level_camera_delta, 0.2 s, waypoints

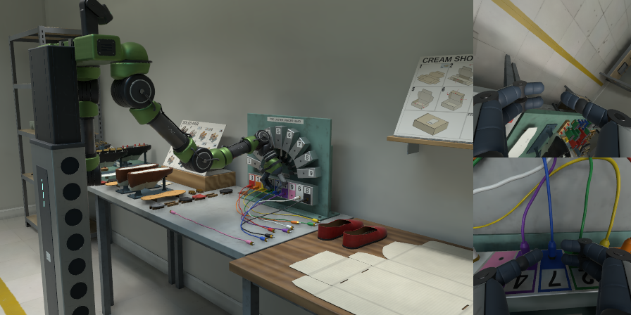R 166 476 1897, 6 99 13, -72 -5 69, 24, tips 0 -22 130, 12 20 131, -12 20 131. L -915 423 2275, -40 88 26, -84 -46 29, 23, tips 0 20 130, 12 -19 130, -12 -19 130. Base. Camera 564, 0 17 99, 100 1 0

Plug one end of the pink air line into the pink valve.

R469477483501490501499t500500500i500500500m500500500 L500500500500500500501t500500500i500500500m500500500 B500500500
